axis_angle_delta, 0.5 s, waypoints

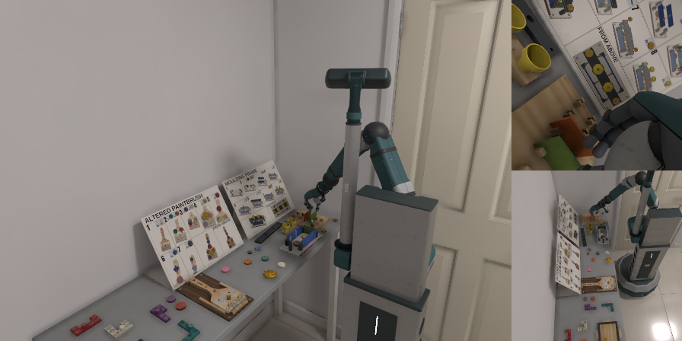R 272 499 79, 32 0 -95, -1 100 0, 18, tips 15 30 124, 24 64 125, 7 63 125. Base. Camera -1192 -305 870, 74 59 -33, 62 -79 -3

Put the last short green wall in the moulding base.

position: -0.1 0.1 -2.9; rotation: -0.06 0.72 -0.69 0.5; gripper: 1.2; thumb: 0.0 0.5 0.0; index: 0.0 -0.4 0.0; middle: 0.0 -0.5 0.0
base: 0.0 0.0 0.0
